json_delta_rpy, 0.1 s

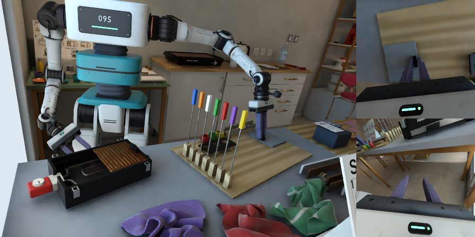R 298 -33 676, 42 82 -39, 71 -56 -43, 50. L 187 718 797, 21 16 -97, 58 -82 -1, 17. Base. Camera 1137 244 1241, -92 8 -38, 4 99 11

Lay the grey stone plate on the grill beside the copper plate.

{"left": {"grip": 0.00}}
